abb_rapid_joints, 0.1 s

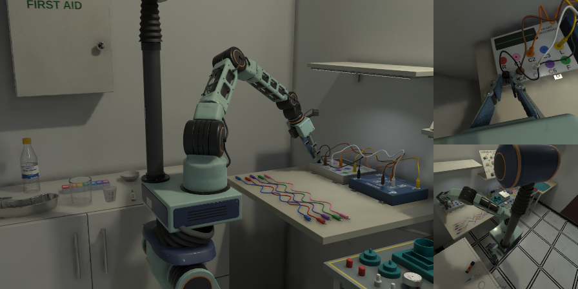R joints -53 52 -33 78 14 27 27, 678 324 79, 54 0 -84, 0 -100 0, 21. Torso joints 372. Base. Camera -482 -1178 555, 41 88 -23, 91 -42 0
MoveAbsJ [-53.3,52.0,-33.4,78.4,13.9,27.5,27.0], vmax, fine, tool0;
g_MoveTo 20.6;
Set_torso [372.3];
Set_base [0.0,0.0,0.0];

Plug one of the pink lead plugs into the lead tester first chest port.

MoveAbsJ [-55.8,47.6,-35.1,81.1,12.5,29.5,27.5], vmax, fine, tool0;
